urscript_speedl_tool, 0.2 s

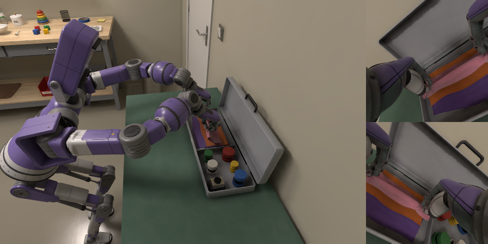R 128 713 807, 4 100 1, 98 -4 17, 0, tips 15 40 123, 24 53 125, 6 54 124, -10 43 56. L 107 719 976, 3 100 0, -98 3 -17, 0, tips 15 -41 123, 23 -52 125, 6 -52 124, -10 -43 56. Base. Camera 1613, 0 64 77, 100 0 0

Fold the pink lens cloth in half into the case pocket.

speedl(in_tool([-0.001, -0.018, 0.015, 0.06, 0.03, 0.00]), a=5) # right
rq_move(255) # right
set_thumb([0.000, 0.000, 0.000]) # right
set_index([0.000, 0.000, 0.000]) # right
set_middle([0.000, 0.000, 0.000]) # right
set_ring([0.000, 0.000, 0.000]) # right
speedl(in_tool([0.000, 0.014, 0.014, -0.07, 0.01, 0.00]), a=5) # left
rq_move(255) # left
set_thumb([0.000, 0.000, 0.000]) # left
set_index([0.000, 0.000, 0.000]) # left
set_middle([0.000, 0.000, 0.000]) # left
set_ring([0.000, 0.000, 0.000]) # left
set_base([0.000, 0.000, 0.00])
